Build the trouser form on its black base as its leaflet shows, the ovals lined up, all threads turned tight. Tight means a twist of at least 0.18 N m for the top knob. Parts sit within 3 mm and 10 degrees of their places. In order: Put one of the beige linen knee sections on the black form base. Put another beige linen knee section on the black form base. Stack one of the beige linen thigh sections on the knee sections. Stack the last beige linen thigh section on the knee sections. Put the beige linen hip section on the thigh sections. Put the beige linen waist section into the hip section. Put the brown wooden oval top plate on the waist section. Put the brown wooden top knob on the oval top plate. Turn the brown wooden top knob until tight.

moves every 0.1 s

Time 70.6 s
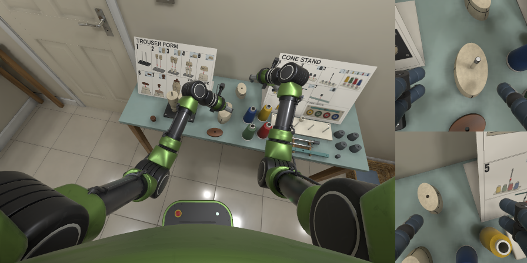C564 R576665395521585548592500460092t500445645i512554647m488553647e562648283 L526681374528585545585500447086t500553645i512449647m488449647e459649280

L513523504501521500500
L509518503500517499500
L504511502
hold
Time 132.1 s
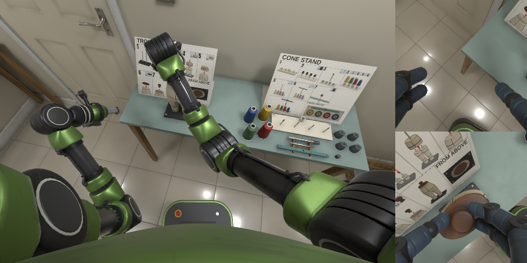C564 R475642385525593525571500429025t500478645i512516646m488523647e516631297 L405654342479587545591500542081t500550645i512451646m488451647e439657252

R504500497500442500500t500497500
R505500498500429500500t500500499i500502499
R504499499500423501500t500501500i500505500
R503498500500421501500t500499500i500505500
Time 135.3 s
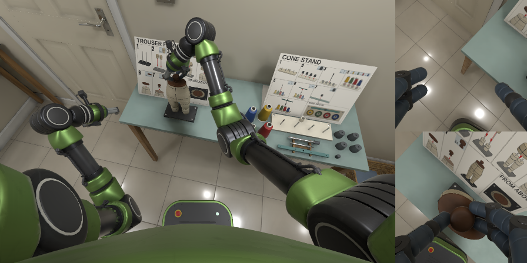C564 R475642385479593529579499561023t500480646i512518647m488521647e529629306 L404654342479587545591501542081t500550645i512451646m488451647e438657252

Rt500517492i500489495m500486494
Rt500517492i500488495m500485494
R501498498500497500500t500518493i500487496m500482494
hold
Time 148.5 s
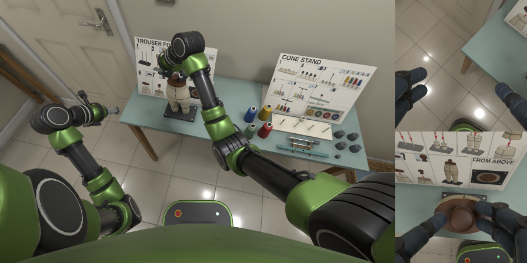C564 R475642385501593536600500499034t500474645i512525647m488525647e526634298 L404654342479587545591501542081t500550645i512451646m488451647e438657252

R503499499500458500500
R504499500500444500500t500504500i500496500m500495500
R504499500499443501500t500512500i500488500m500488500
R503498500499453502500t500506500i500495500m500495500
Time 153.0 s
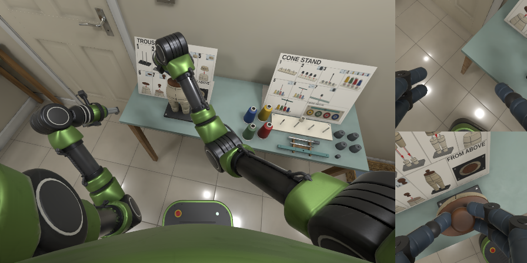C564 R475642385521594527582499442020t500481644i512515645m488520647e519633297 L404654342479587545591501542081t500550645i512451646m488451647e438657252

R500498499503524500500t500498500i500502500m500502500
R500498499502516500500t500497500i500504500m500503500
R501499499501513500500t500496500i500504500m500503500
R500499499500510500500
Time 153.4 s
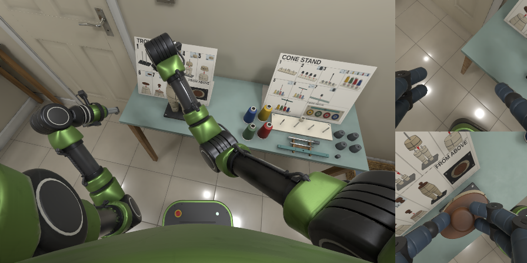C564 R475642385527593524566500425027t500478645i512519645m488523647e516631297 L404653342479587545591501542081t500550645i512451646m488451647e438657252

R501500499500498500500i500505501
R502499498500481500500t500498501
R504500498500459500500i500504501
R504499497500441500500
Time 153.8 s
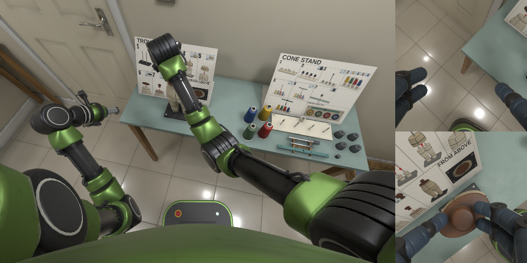C564 R475642385524593527576500435032t500475645i512523646m488525647e518632296 L405654342479587545591500542081t500550645i512451646m488451647e439657252

R505499498500429500500t500499500
R504498498500423501500
R503498500500420501500
R503498500500421502500t500504500i500496500m500495500
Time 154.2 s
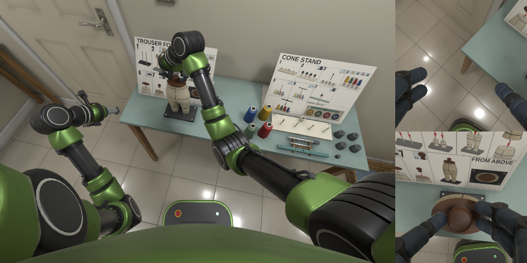C564 R475642385499594535600498508034t500474645i512524647m488525647e526634300 L404653342479587545591501542081t500550645i512451646m488451647e438657252

R502497500500432503500t500512500i500489500m500488500
R502497500499449503500t500505499i500496499m500495499
R502497499499478502500t500511496i500492497m500492497
R501498498499506501500t500517492i500490495m500486494
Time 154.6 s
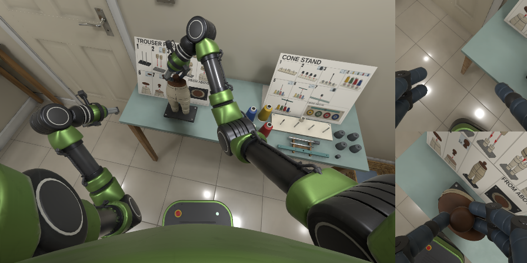C564 R475642385477593528577500563022t500480645i512517646m488520647e529628308 L404654342479587545591501542081t500550645i512451646m488451647e438657252

R500499497500536500500t500518492i500489496m500485494
R498499497500557500500t500519492i500487496m500482493
R498498497501571500500t500518493
R498498498501577501500
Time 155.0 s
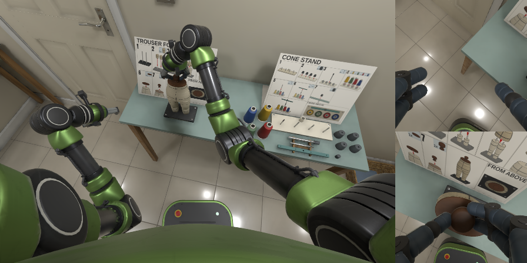C564 R475642385495594534598499519019t500482644i512515645m488520646e527633301 L404653342479587545591501542081t500550645i512451646m488451647e438657252

R497498499502579501500
R497498500502577501500t500514495i500491497m500486495
R497498501503566501500t500505499i500497499m500495499
R498498501503550501500t500499500i500501500m500501500
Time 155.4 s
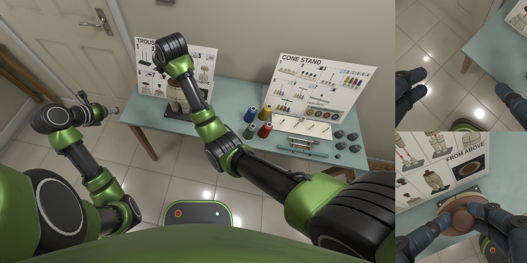C564 R475642385522594527580498441020t500481644i512515645m488520646e519633297 L404654342479587545591501542081t500550645i512451646m488451647e438657252

R500498500503522500500t500498500i500502500m500502500
R501498498502494500500t500497500i500503500m500503500
R503499497501464500500t500497500i500503500m500503500
R504499497500443500500t500498500i500503500
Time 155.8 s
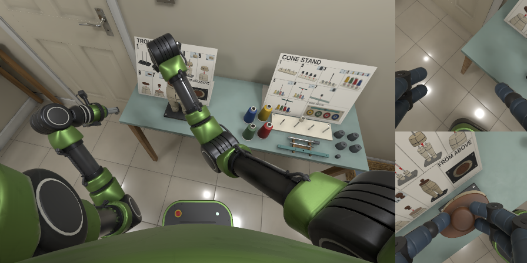C564 R475642385523593527576500435026t500478645i512519645m488523647e518632296 L405654342479587545591501542081t500550645i512451646m488451647e438657252

R505499498500429500500i500503500
R504499499500423501500t500498500i500504500
R503498500500420501500
R503498500500422502500t500498501i500498501m500495500
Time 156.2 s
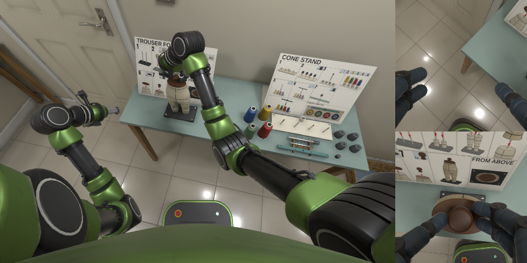C564 R475643385499594535600498508031t500476645i512523645m488525647e526634300 L404653342479587545591501542081t500550645i512451646m488451647e438657252

R503497500500432503500i500493501m500491500
R502497500499449503500t500504499i500498500m500495499
R501497499499477502500t500503500i500498500m500497499
R500498498499506501500t500510500i500496500
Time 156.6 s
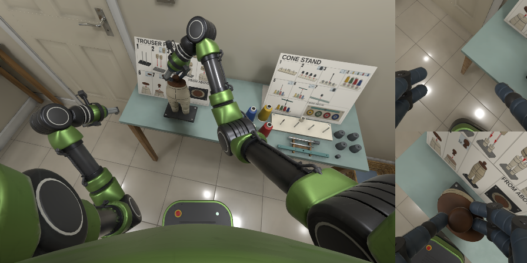C564 R475642385477593528577500564025t500477645i512519646m488519646e529628308 L404654342479587545591501542081t500550645i512451646m488451647e438657252

R499499497500536500500t500498501m500500501
R499499497500558500500i500496500
R498499498500571500500t500506498i500498499m500496499
R498499498501577501500t500516495i500493497m500489496
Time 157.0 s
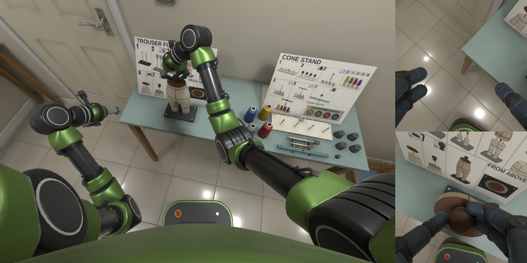C564 R475642385494594534598499519024t500477646i512515646m488520647e527633301 L404653342479587545591501542081t500550645i512451646m488451647e438657252

R497498499502579501500t500523491i500487494m500484493
R497498500502577501500t500516494i500489496m500487496
R497497500503566501500t500504499i500497499m500496499
R498497500503551500500t500497501i500502501m500501501
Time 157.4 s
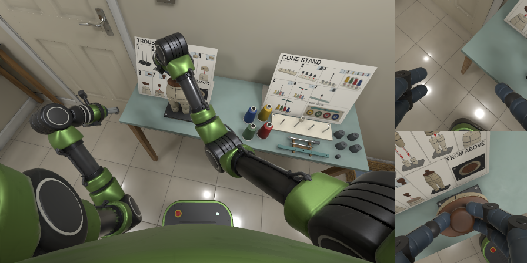C564 R475642385521594527580499441020t500480645i512515646m488519647e519633297 L404654342479587545591501542081t500550645i512451646m488451647e438657252

R499497500t500496500i500503500m500502500
R500498499502511500500t500495500i500504500m500503500
R501499499501497500500t500495500i500504500m500504500
R501499499501491500500t500498500i500508500m500504499
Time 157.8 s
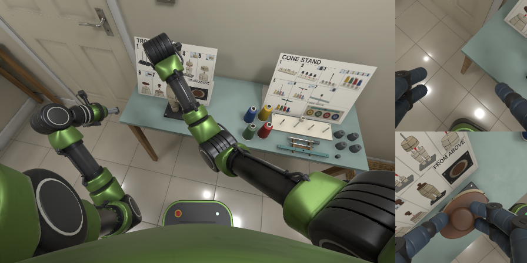C564 R475642385527593523565500424029t500475645i512519646m488523647e516631297 L404654342479587545591501542081t500550645i512451646m488451647e438657252

R502499499500489500500t500499500
R502499498500485500500i500504500
R503500498500468500500
R504500497500448500500
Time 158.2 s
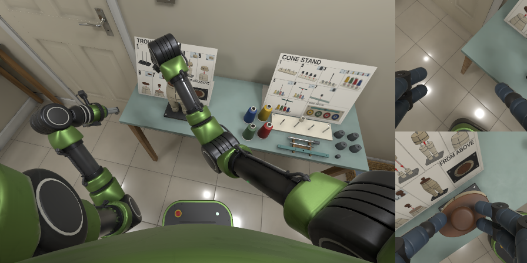C564 R475642385523593528578500437034t500474645i512524646m488526646e518633296 L404654342479587545591500542081t500550645i512451646m488451647e438657252

R505499498500432500500
R504499499500424501500m500499500
R504498500500421501500
R503497500500422502500t500504500i500497500m500497500
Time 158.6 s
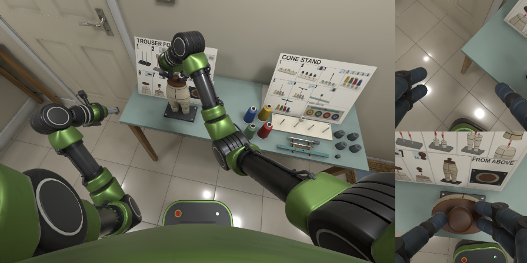C564 R475643385499594535600498508034t500474645i512524646m488525646e526634300 L404653342479587545591501542081t500550645i512451646m488451647e438657252

R502497500500432502500t500511500i500489500m500489500
R502497500499447503500t500511500m500489500
R502497499499467502500t500501499i500501500m500500499
R502498499499483501500t500506496i500499498m500496497
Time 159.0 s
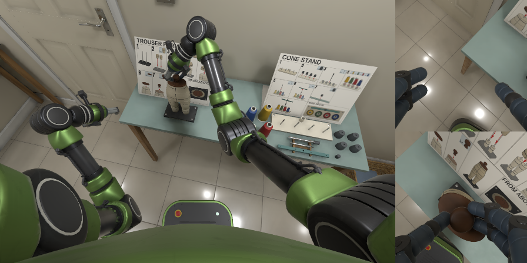C564 R475642385477593527575500566023t500479646i512517647m488520647e529627308 L404654342479587545591501542081t500550645i512451646m488451647e438657252

Rt500515492i500493496m500489495
Rt500517492i500489495m500487495
R501498499500499500500t500517493i500488496m500484495
Rt500511497i500493498m500488497
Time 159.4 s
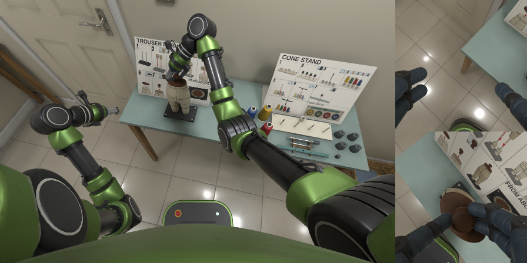C564 R475642385475593525571500570019t500482643i512516645m488520646e529626309 L404654342479587545591501542081t500550645i512451646m488451647e438657252

R501498499500501500500t500510497
R501499498500507500500i500494498
R501499498500515500500
R500499498500526501500
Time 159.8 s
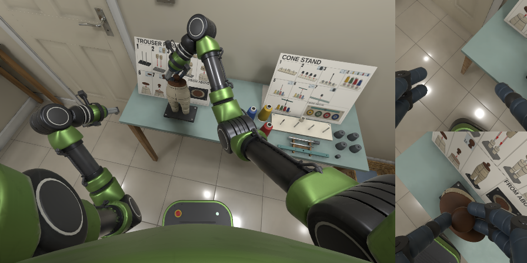C564 R475642385477593527575500566020t500482644i512516645m488520646e529627308 L404654342479587545591501542081t500550645i512451646m488451647e438657252

R500499498500535501500
R499499498500542501500
R499499498501547500500t500512496i500493498m500487496
R499499498501550500500t500514495i500492497m500486495
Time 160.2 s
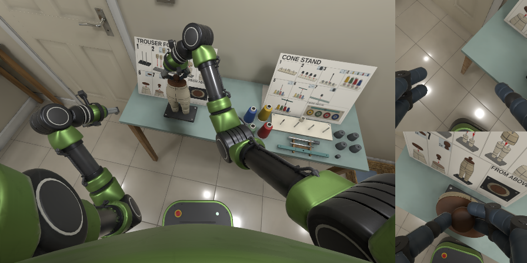C564 R475642385490594534596500529020t500482644i512516645m488520646e528632302 L404654342479587545591501542081t500550645i512451646m488451647e438657252

R499499498501551500500t500516494i500490496m500484494
R499499499501551501500t500517493i500490496
R499499499501550501500i500489496m500483494
R499498499501541501500
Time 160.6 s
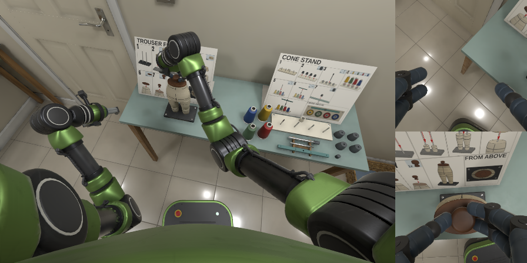C564 R475642385510594534597499474019t500482644i512515645m488520646e523634297 L404654342479587545591501542081t500550645i512451646m488451647e438657252

R499498499502531501500
R502499499500488500500
hold
hold
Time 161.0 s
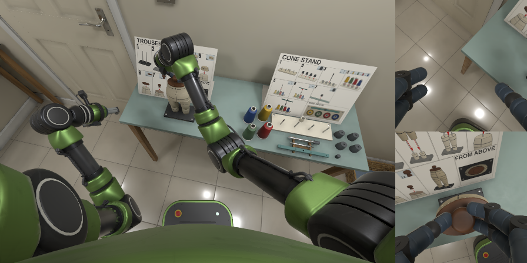C564 R475642385513594533594499466019t500482644i512515645m488520646e523634297 L405654342479587545591500542081t500550645i512451646m488451647e439657252

hold
hold
R500499498501502500500t500514495i500491497m500485495
R500498498501507501500t500515495m500484495
